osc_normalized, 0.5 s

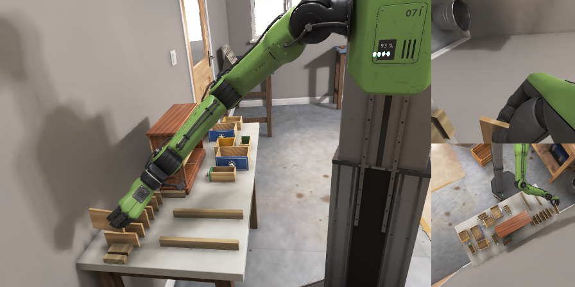R 422 -614 146, 26 -71 -65, 94 35 -1, 1, tips 16 37 124, 19 54 126, 4 52 124, -12 50 121. Base. Camera 815 -2 663, -76 -49 -42, -50 86 -11

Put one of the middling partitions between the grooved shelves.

[-0.001, -0.001, 0.011, 0.000, 0.000, 0.000, 1.00, 0.000, 0.000, 0.000, 0.000, 0.000, 0.000, 0.000, 0.000, 0.000, 0.000, 0.000, 0.000, 0.000, 0.000, 0.000]
